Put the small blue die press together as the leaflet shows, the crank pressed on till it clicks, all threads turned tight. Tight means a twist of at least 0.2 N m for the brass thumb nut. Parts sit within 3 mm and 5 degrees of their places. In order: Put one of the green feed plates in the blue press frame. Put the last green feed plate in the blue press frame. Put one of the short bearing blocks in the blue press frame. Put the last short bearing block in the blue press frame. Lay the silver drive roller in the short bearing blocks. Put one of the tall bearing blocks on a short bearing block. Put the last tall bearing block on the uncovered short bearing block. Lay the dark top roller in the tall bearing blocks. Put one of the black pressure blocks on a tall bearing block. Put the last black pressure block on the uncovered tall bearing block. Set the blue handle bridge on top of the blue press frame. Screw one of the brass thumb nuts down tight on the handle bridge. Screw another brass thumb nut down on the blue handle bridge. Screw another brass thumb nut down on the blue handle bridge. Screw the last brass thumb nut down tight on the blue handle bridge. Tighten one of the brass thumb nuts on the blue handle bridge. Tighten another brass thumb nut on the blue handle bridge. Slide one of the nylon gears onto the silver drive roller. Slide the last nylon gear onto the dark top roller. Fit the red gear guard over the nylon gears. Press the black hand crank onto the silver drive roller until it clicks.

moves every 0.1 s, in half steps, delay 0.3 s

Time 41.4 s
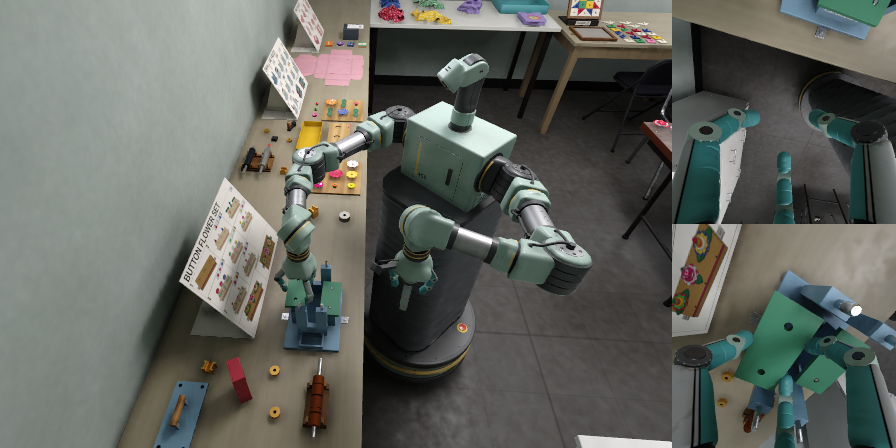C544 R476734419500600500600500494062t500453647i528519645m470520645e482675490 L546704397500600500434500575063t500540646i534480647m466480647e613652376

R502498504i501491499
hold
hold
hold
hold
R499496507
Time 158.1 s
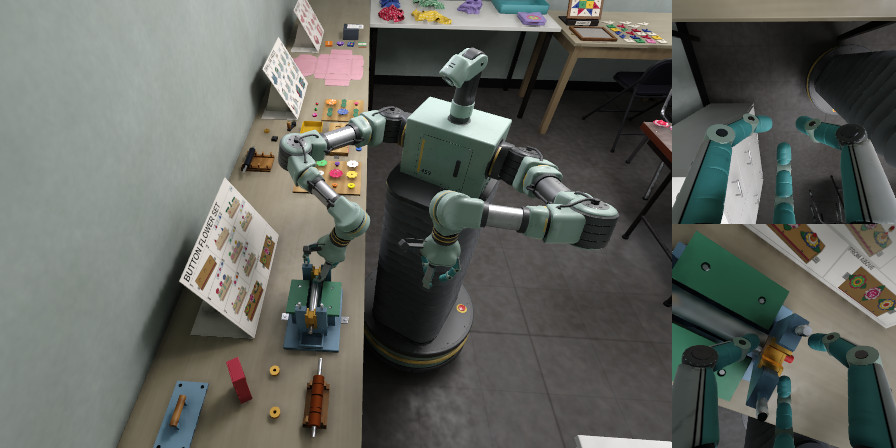C544 R487736441458591502504500600062t500461647i534520647m466520646e471666495 L564704409500600500456500590032t500524646i521488646m479488647e634644399

R502432504
R500402506
R494388519501504498500
R484388539500510497500
R470412569500518494500
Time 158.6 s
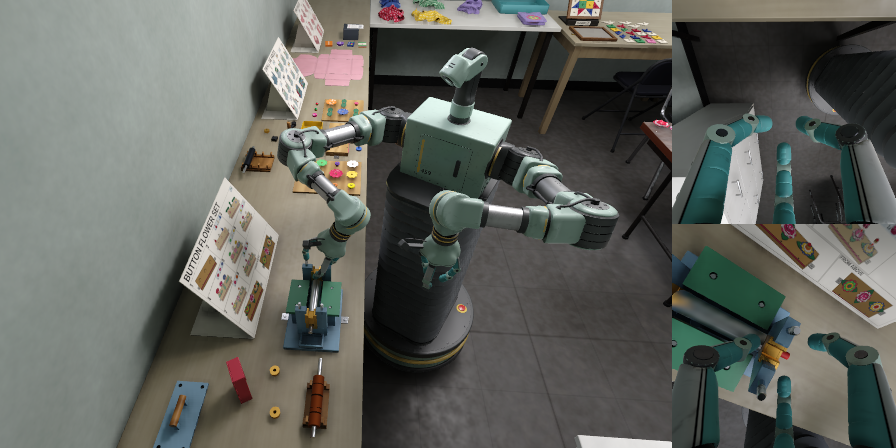C544 R487729441458591501504500600062t500461647i534520647m466520646e471662495 L564704409500600500456500590032t500524646i521488646m479488647e634644399

R457446595500526494500e461480585
R449480612499530492500
R446504617499532492500
R445516619499532492500
R448518619499532492500
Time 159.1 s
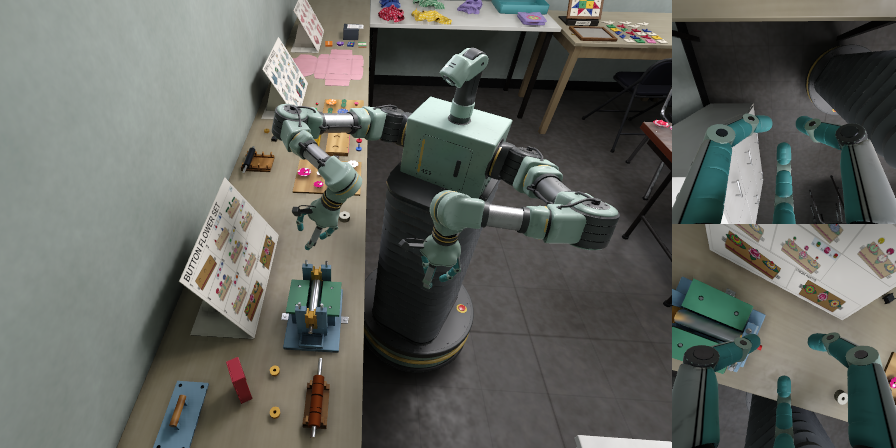C544 R480710456462592506518501598062t500461647i534520647m466520646e465649512 L564704409500600500456500590032t500524646i521488646m479488647e634644399

R448518619498532493500
R449518617498532493500
R448518619498532493500
R448518619497532492500
R448518619495532493500
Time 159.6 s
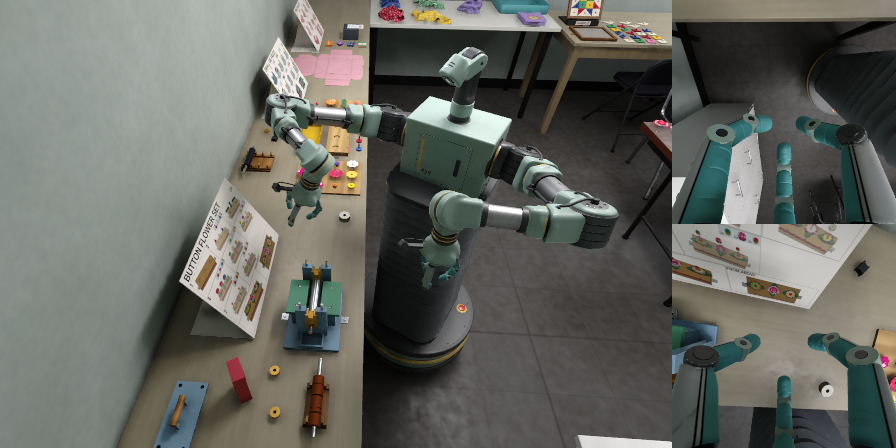C544 R468714483471595513542500591062t500461647i534520647m466520646e457655539 L564704409500600500456500590032t500524646i521488646m479488647e634644399

R450518618495532493500
R450518618497532495500
R449516617497530495500
R448518619495530496500
R448518619494532495500
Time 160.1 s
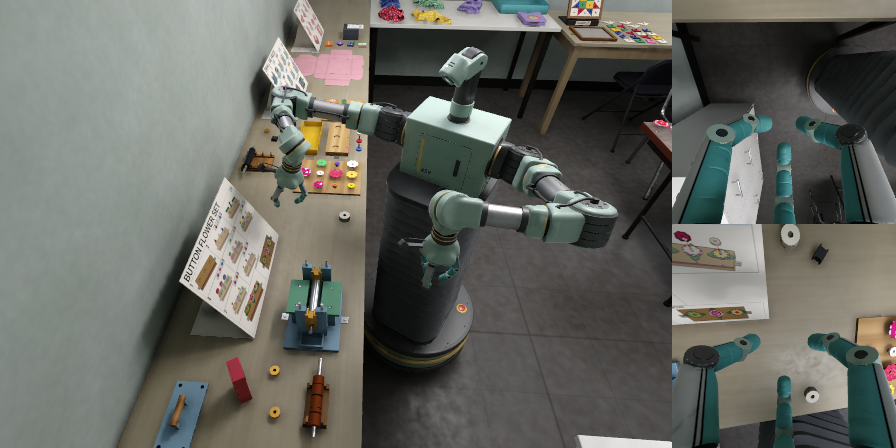C544 R456719509480597516563500578062t500461647i534520647m466520646e459663570 L564704409500600500456500590032t500524646i521488646m479488647e634644399

R449518617494532495500
R449516617494532495500
R449516617495530496500
R449516620494532498500
R449518620494532498500e548530560
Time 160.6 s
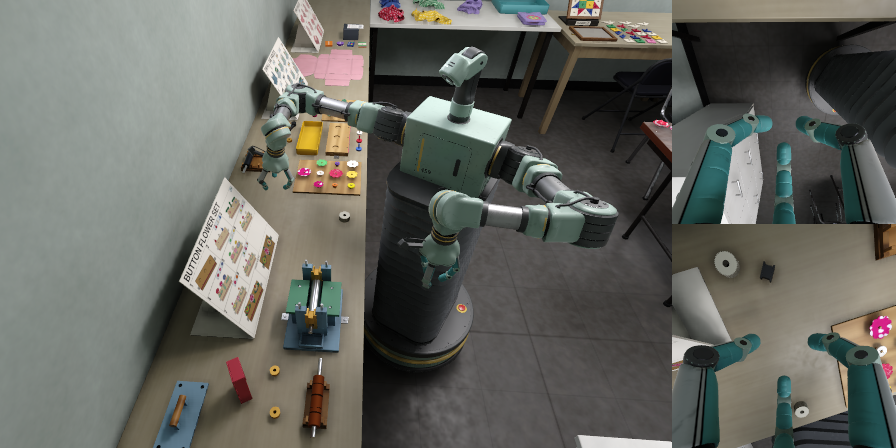C544 R444724535489598515580500561062t500461647i534520647m466520646e469673594 L564704409500600500456500590032t500524646i521488646m479488647e634644399

R449518620494532498500e545522552
R449518617494530498500
R449516617494530498500
R449516617493530499500
R449518620493532499500e521514518
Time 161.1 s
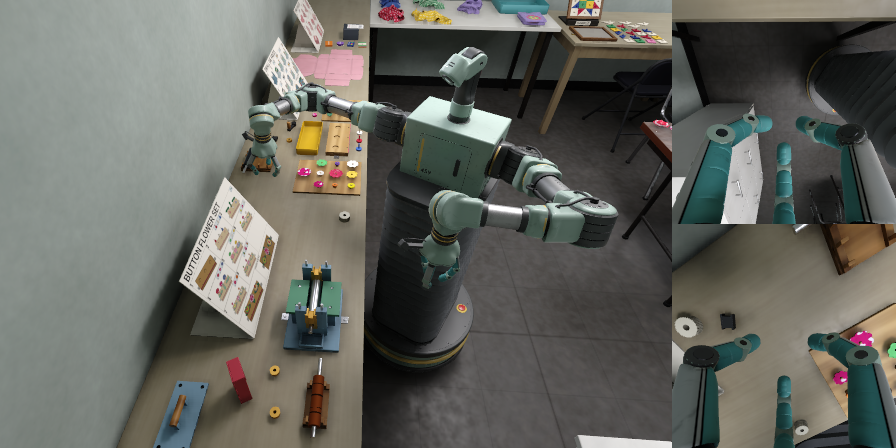C544 R432729562495599512592500539062t500461647i534520647m466520646e480679608 L564704409500600500456500590032t500524646i521488646m479488647e634644399

R449518620493532499500e511510509
R450518618493532499500e500508500
R450518618492532501500e494504495
R450516618493532502500e486504485
R453520613493530502500
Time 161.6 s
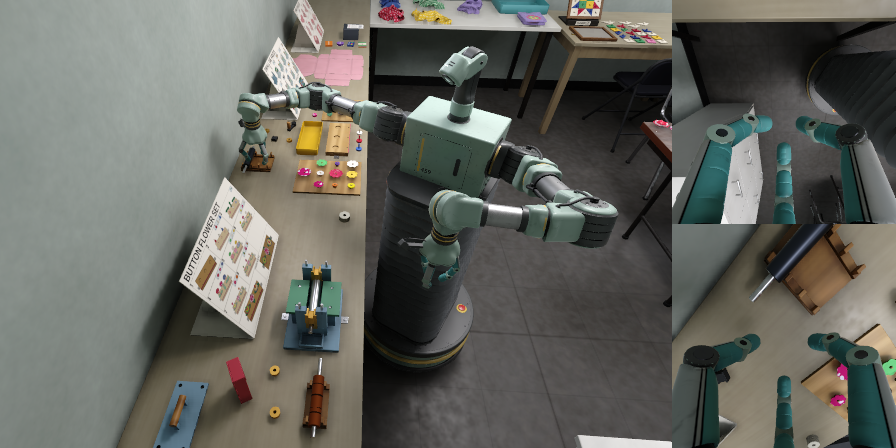C544 R419733588500600506599499516062t500461647i534520647m466520646e484681612 L564704409500600500456500590032t500524646i521488646m479488647e634644399

R456524600494526500500
R467528575496520502500
R482530542
R494524516
hold
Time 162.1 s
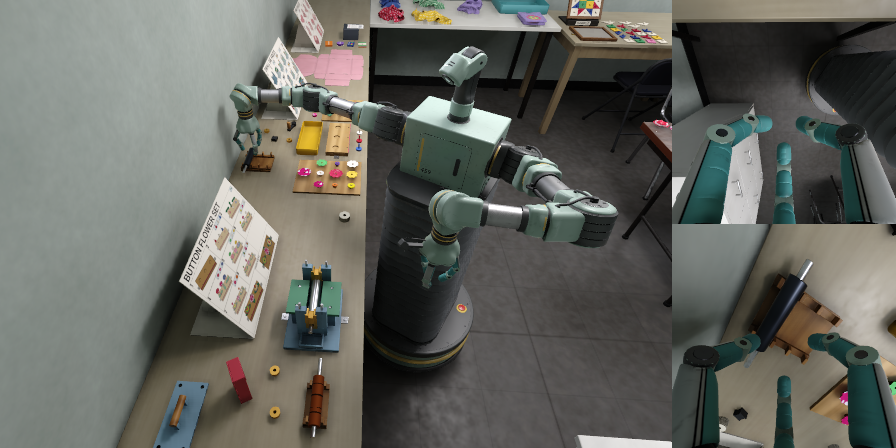C544 R409739611501600500600499494062t500461647i534520647m466520646e479681607 L564704409500600500456500590032t500524646i521488646m479488647e634644399

hold
hold
hold
hold
hold
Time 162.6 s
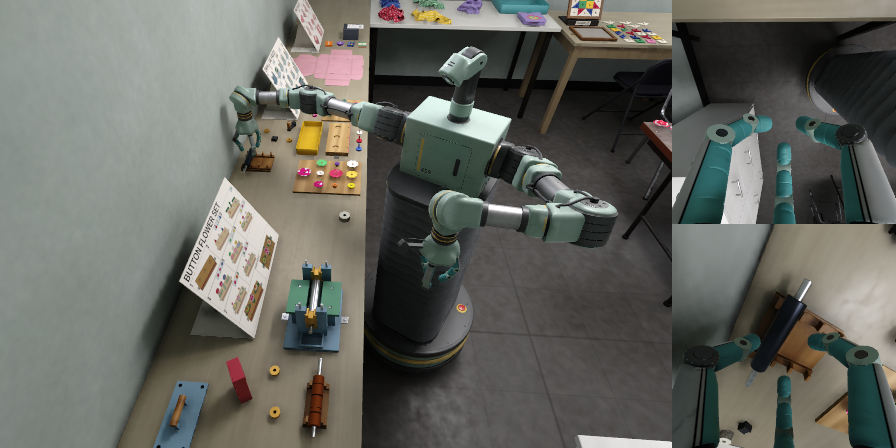C544 R408743613500600500600500492062t500461647i534520647m466520646e478682605 L564704409500600500456500590032t500524646i521488646m479488647e634644399

R504494498
hold
hold
R506496500
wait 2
Rt500496500i491495500m509494500
Ri490494501m509495502
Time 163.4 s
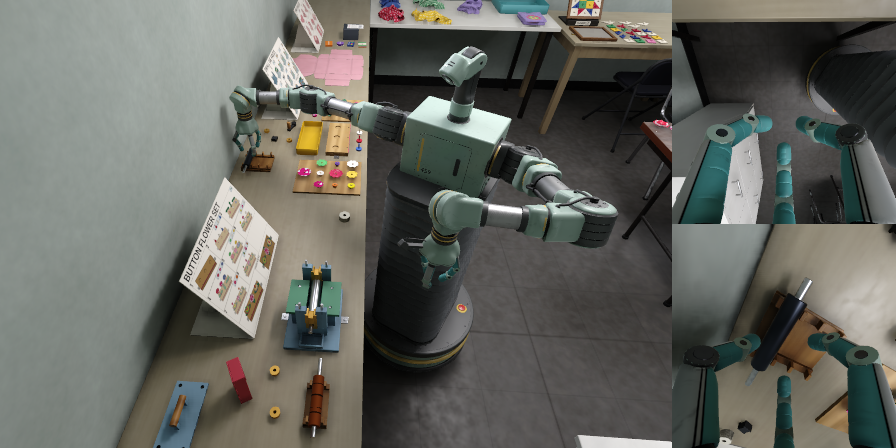C544 R408743613500600500600500493062t500461647i534520647m466520646e478682606 L564704409500600500456500590032t500524646i521488646m479488647e634644399

Ri490494501m509494502
Ri489494500m510494501
Ri489494499m511493499
hold
hold
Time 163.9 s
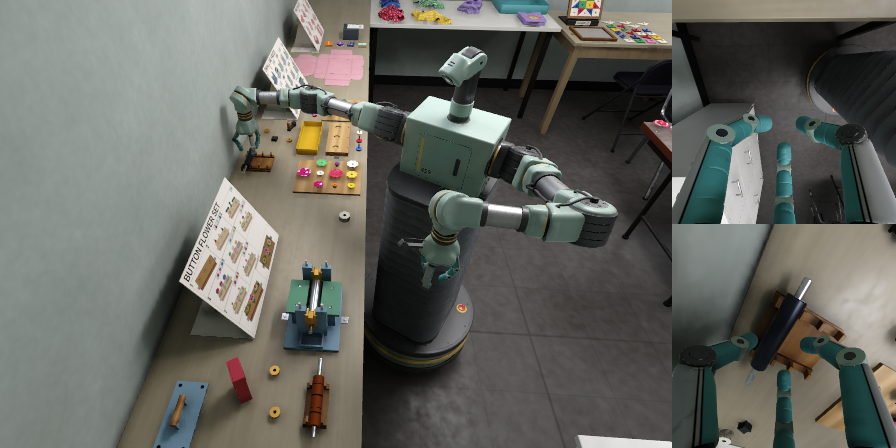C544 R408743613500600500600500492051t500458647i525514648m475515648e478682606 L564704409500600500456500590032t500524646i521488646m479488647e634644399

hold
hold
R504516498
R503536497500498500500
R503548497
R501546498
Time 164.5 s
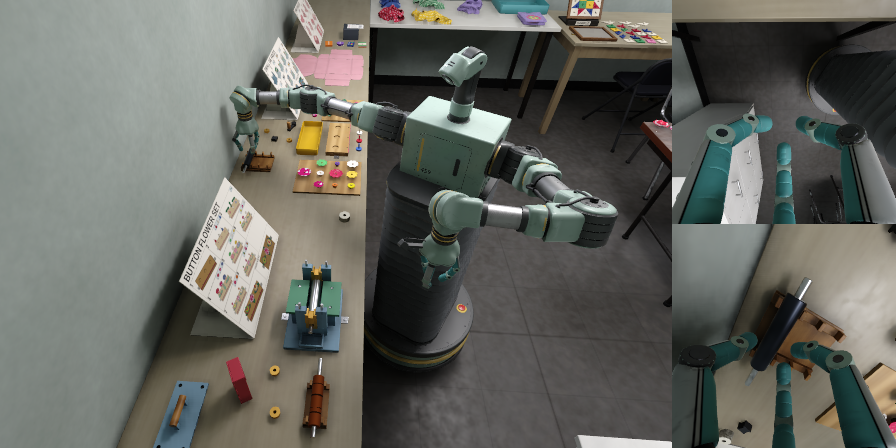C544 R408743613500600500600500493036t500457647i515509647m484508647e478682606 L564704409500600500456500590032t500524646i521488646m479488647e634644399

R503536500
R504522501e498518493
R504510501e501512496
Rm501500500
hold
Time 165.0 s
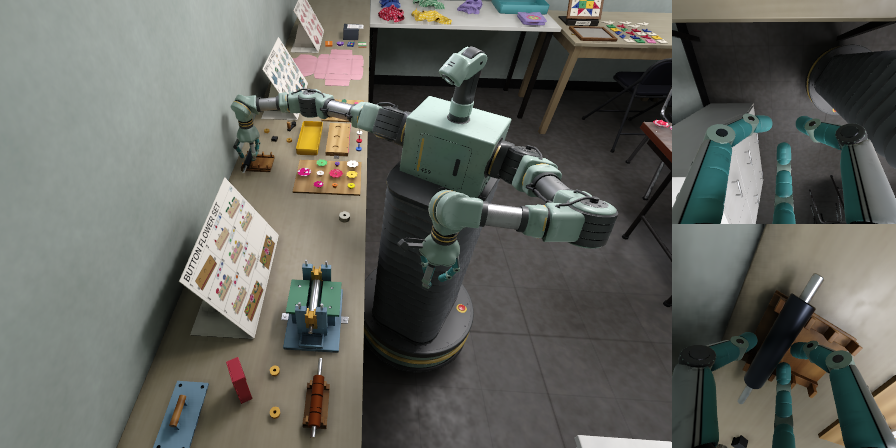C544 R408753613500600500600500493036t500457647i515509647m485508647e477685604 L564704409500600500456500590032t500524646i521488646m479488647e634644399

hold
Rt500501500i499499500m501499500
Rt500505500i496497500m505497500
hold
Rt500505500i495497500m505497500
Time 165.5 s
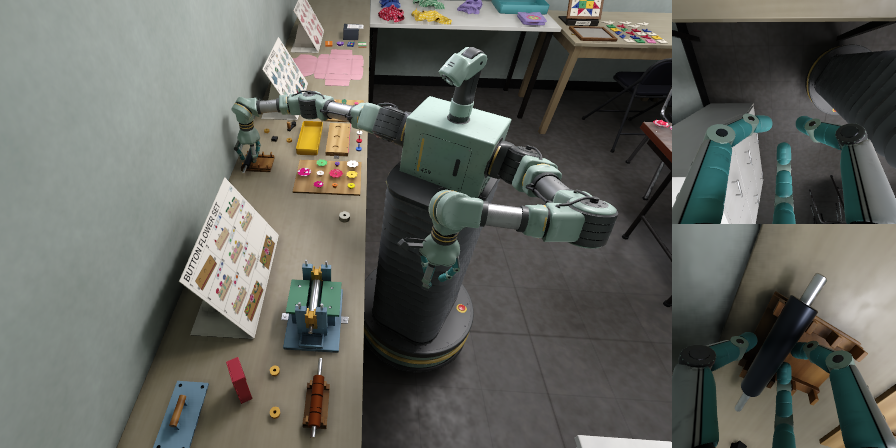C544 R408754613500600500600500493035t500457647i515509647m485509647e478686604 L564704409500600500456500590032t500524646i521488646m479488647e634644399

Rt500505500i495497500m506496499
Rt500505500i495497499m506496499
Rt500502500i494496499m506496499
Rt500500499i494496499m506496499
Rt500502499i498497498m503497498
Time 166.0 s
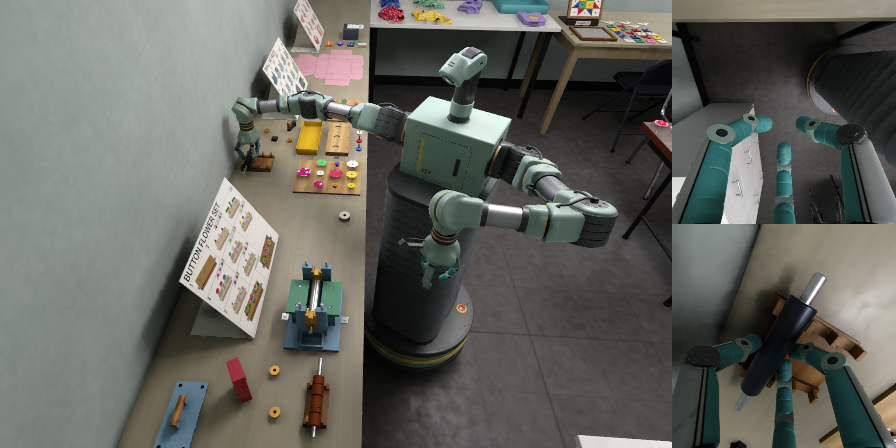C544 R408754613500600500600500493024t500463647i510507648m490506648e478686604 L564704409500600500456500590032t500524646i521488646m479488647e634644399

Rt500514496i486490490m515489489
Rt500524492i475484479m526483478
Rt500530488i470481472m531480470
Rm530481472
hold
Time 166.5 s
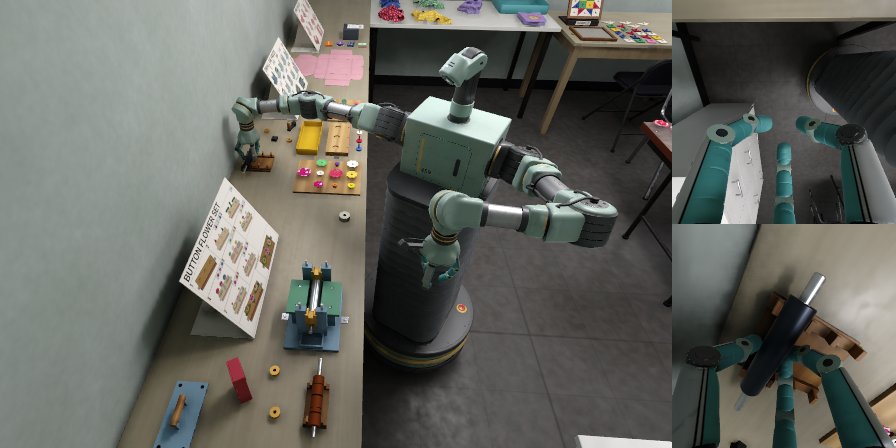C544 R408754613500600500600500493019t500464646i507506647m494506647e478686604 L564704409500600500456500590032t500524646i521488646m479488647e634644399

hold
hold
hold
R504490498
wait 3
R507468495
R510448485
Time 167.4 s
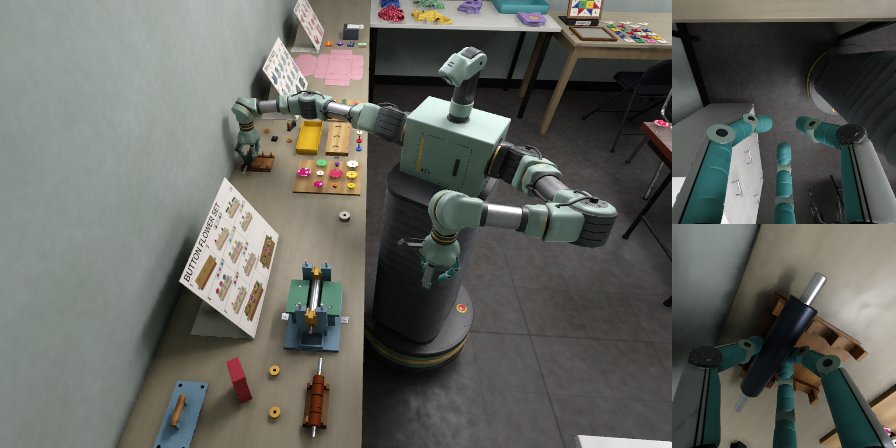C544 R408754613501600500600499493016t500466646i506505646m495505646e478686604 L564704409500600500456500590032t500524646i521488646m479488647e634644399

R522440453
R538444419
R549454394e535512530
R553460384
R551466380
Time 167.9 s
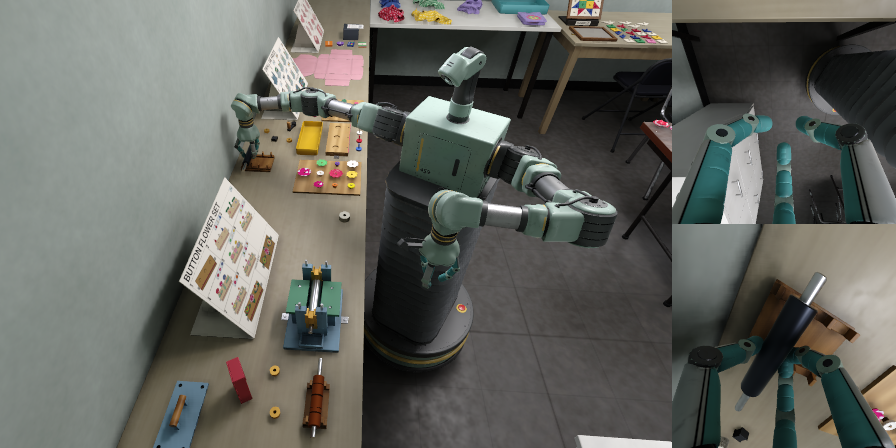C544 R411747606500600500600500493016t500466646i506505646m495505646e482684609 L564704409500600500456500590032t500524646i521488646m479488647e634644399

R552468379
R552468379e494504492
R554468380
R554468380
R554468380
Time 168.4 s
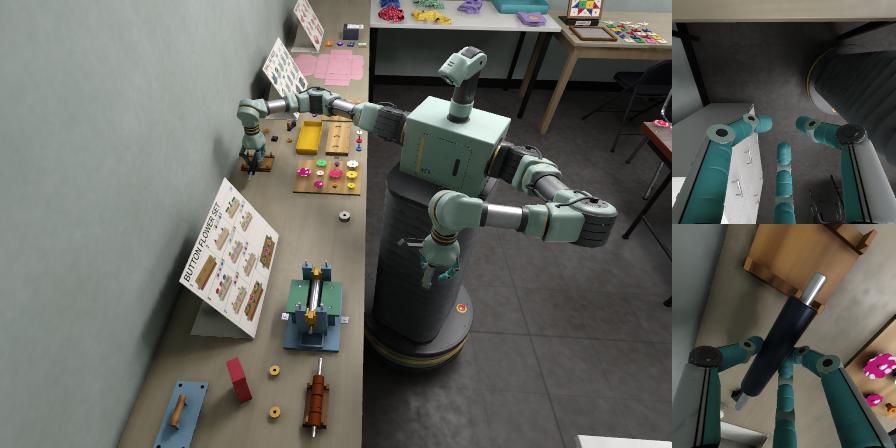C544 R422740579500600501600500493016t500466646i506505646m495505646e485686612 L564704409500600500456500590032t500524646i521488646m479488647e634644399

R554466380
R551466380e460484460
R551466380
R552468381
R552466381
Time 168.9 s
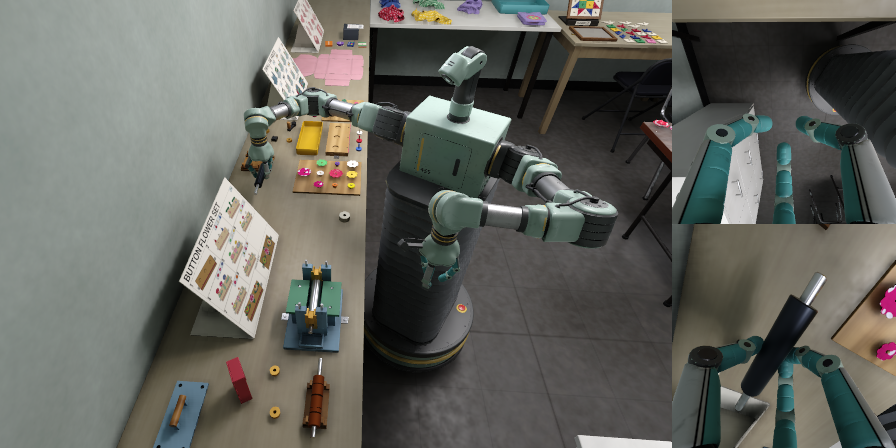C544 R433735552500600501600500493016t500466646i506505646m495505646e479684606 L564704409500600500456500590032t500524646i521488646m479488647e634644399

R551466383
R551466383
R552466381
R554468380
R554468380
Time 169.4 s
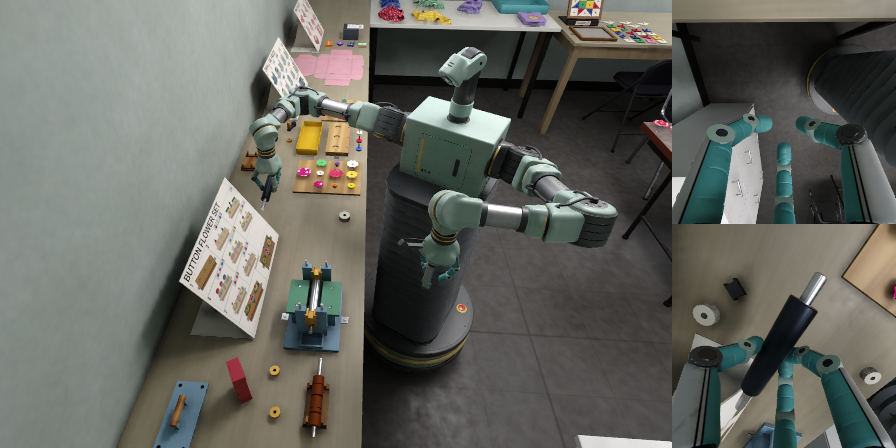C544 R444729526500600501600500493016t500466646i506505646m495505646e468674592 L564704409500600500456500590032t500524646i521488646m479488647e634644399

R552468381
R551466380
R551466380
R554466380
R552468381e492460374
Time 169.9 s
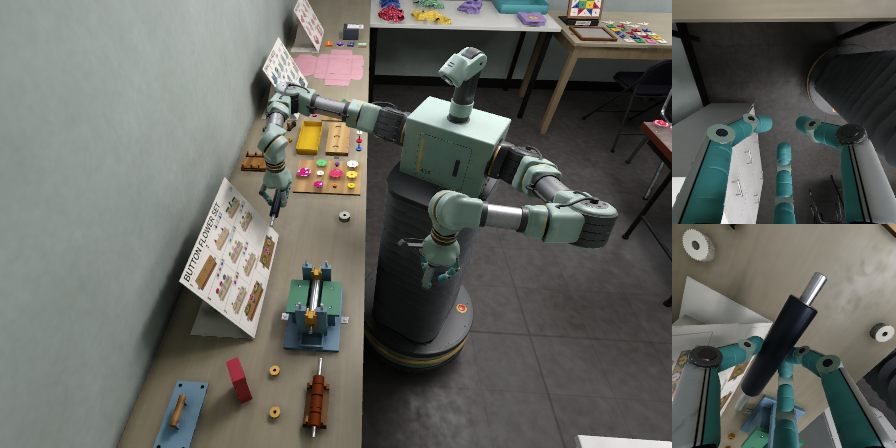C544 R455724499500600501600500493016t500466646i506505646m495505646e459661569 L564704409500600500456500590032t500524646i521488646m479488647e634644399

R552466381e501462371
R552466381e508468372
R552466381e515474373
R552468381e522478374
R552468381e530478373
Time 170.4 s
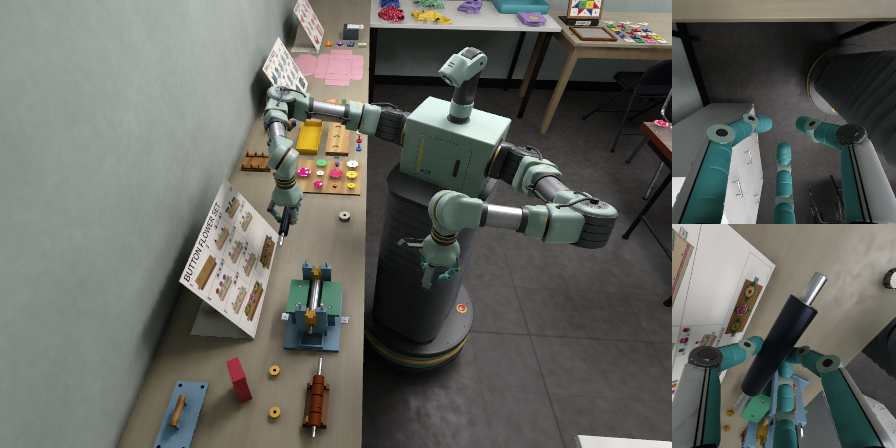C544 R467718472500600501600500493016t500466646i505505646m495505646e458652542 L564704409500600500456500590032t500524646i521488646m479488647e634644399

R552466381e539480372
R554468383e546484376
R554468383e553490377
R553468384e561490381
R550476387e567496386
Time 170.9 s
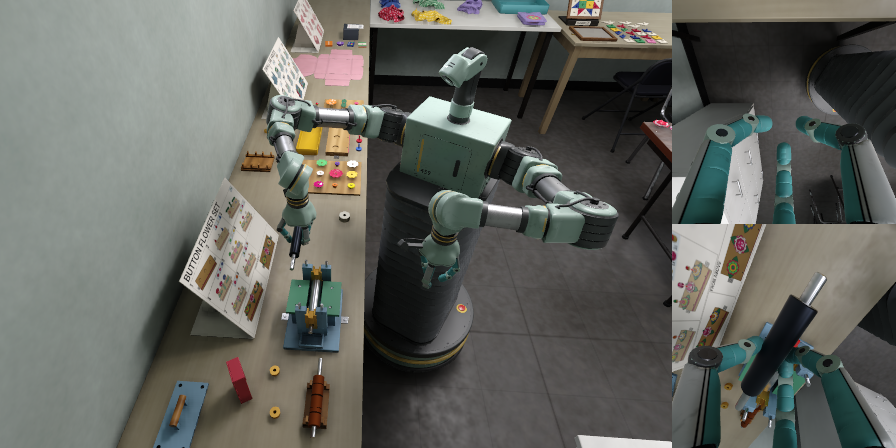C544 R478713445501600501600499493016t500466646i505505646m495505646e465648514 L564704409500600500456500590032t500524646i521488646m479488647e634644399

R546490397e567508392
R535518422e552522418
R522540450e533534444
R510554479e513540466
R504554495e502540483
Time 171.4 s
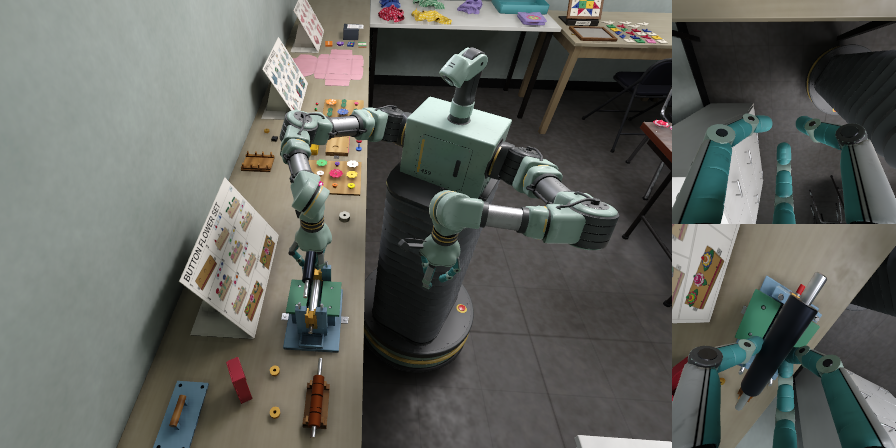C544 R488710423501600501600499493016t500466646i505505646m495505646e476647494 L564705409500600500456500590032t500524646i521488646m479488647e634644399

R500546503e498536490
R502534504e499528492
R502518504e501516496
Re504506493
hold
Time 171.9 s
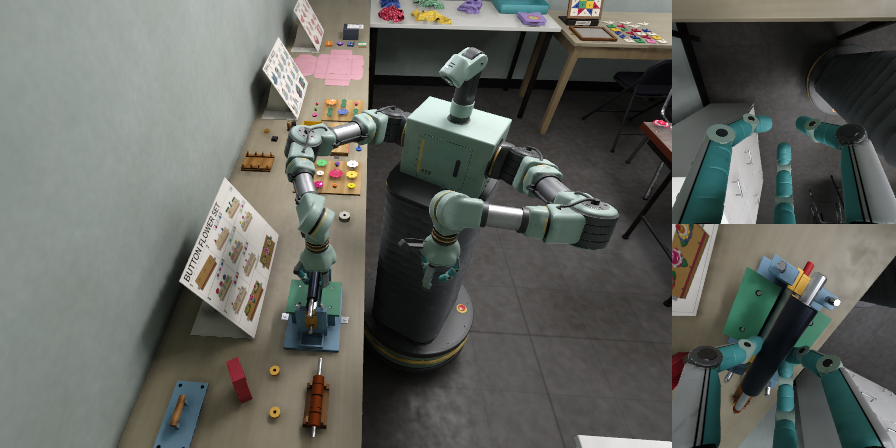C544 R489722418501600500600499493016t500466646i505505646m495505646e479654487 L564704409500600500456500590032t500524646i521488646m479488647e634644399

hold
hold
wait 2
R500494503
R499494504
hold
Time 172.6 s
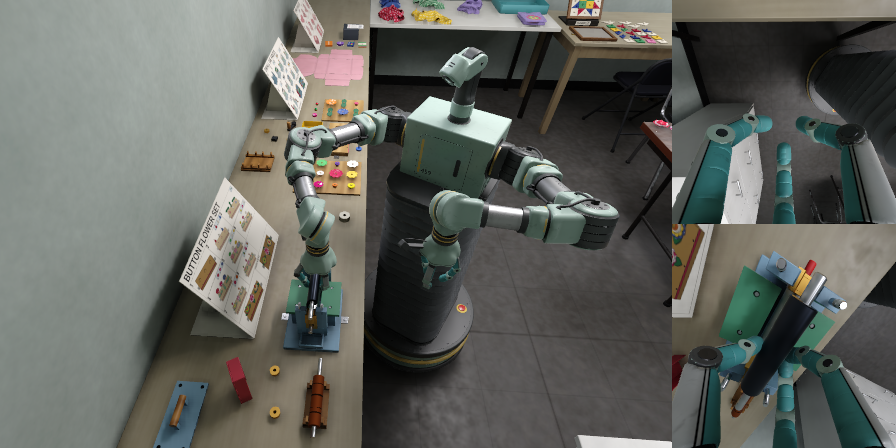C544 R489724418501600500600499493016t500466646i505505646m495505646e478656487 L564704409500600500456500590032t500524646i521488646m479488647e634644399

R500494506
hold
hold
hold
R502492501500500503500
hold
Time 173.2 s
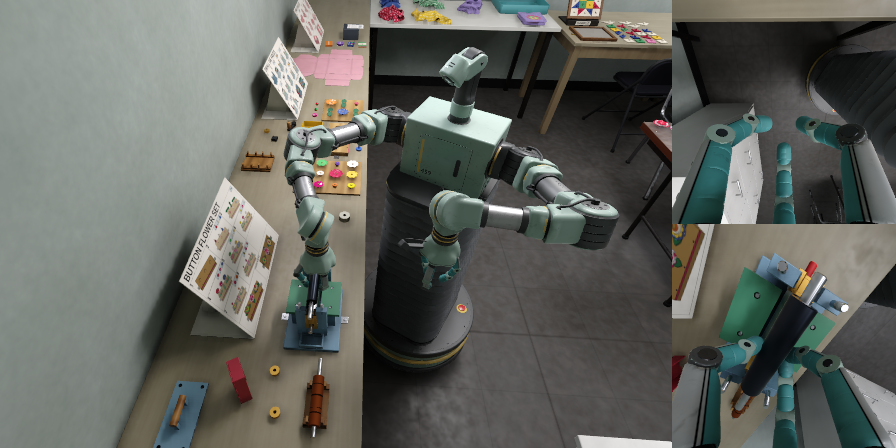C544 R489725418501600500600499493016t500466646i505505646m495505646e478656488 L564704409500600500456500590032t500524646i521488646m479488647e634644399

hold
R502492504
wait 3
R500498503
R500502503500498500500
R500508506
R502508504
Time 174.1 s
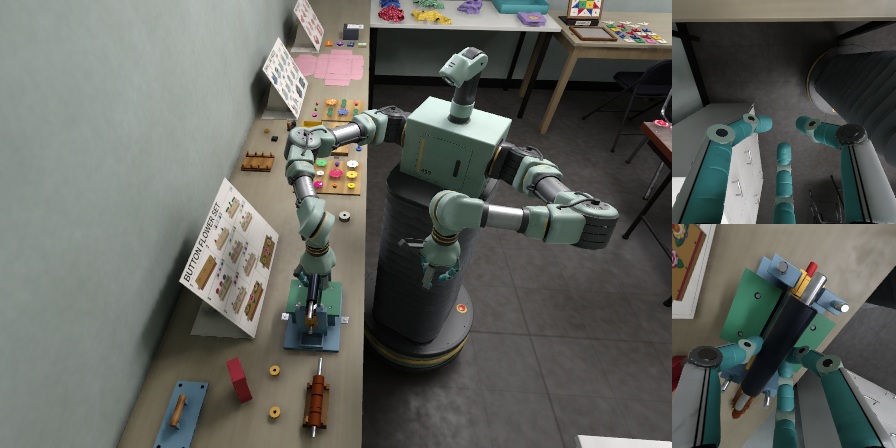C544 R489725418500600501600500493016t500466646i505505646m495505646e478656488 L564704409500600500456500590032t500524646i521488646m479488647e634644399

R502512504
R503514503
R503518503
R503518503
R500514503
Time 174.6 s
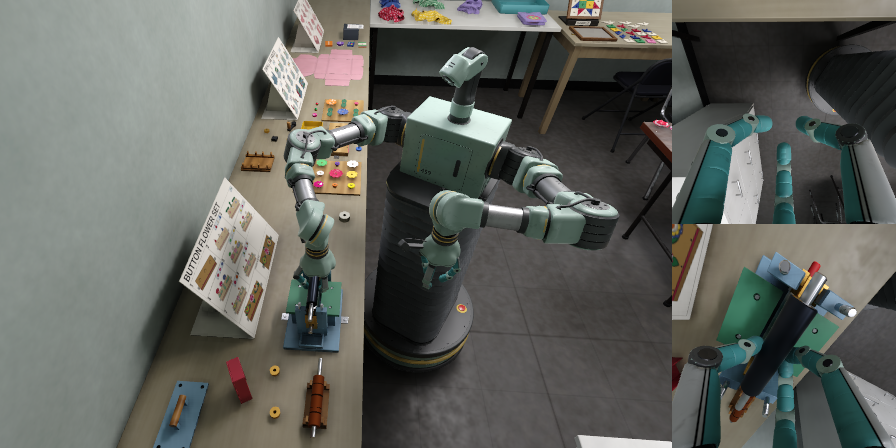C544 R489728418500600501600500494016t500466646i505505646m495505646e478659487 L564704409500600500456500590032t500524646i521488646m479488647e634644399

R502508504
hold
hold
hold
R502496501t500522492i477485481m523485480
